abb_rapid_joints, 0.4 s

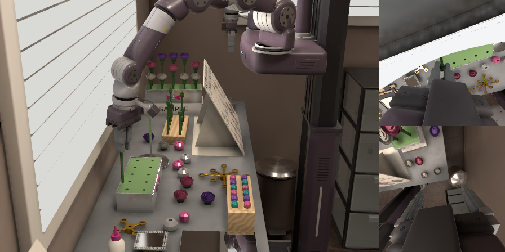R joints 72 30 21 107 0 22 -72, 174 -528 273, 0 0 -100, 0 -100 0, 94. L joints 36 64 12 63 12 39 -75, 497 472 194, 11 -8 -99, -50 -87 1, 13. Torso joints 879. Base. Camera 236 1750 741, 5 -93 -35, -100 -6 0
T_ROB_R: MoveAbsJ [71.7,29.7,21.1,107.1,0.0,22.2,-71.6], vmax, fine, tool0;
T_ROB_R: g_MoveTo 94.0;
T_ROB_L: MoveAbsJ [36.2,63.7,12.4,62.8,11.6,39.2,-75.0], vmax, fine, tool0;
T_ROB_L: g_MoveTo 13.3;
Set_torso [879.3];
Set_base [0.0,0.0,0.0];

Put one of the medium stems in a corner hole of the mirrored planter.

T_ROB_L: MoveAbsJ [36.9,63.9,12.8,63.0,11.9,38.3,-76.0], vmax, fine, tool0;
T_ROB_L: g_MoveTo 0.0;
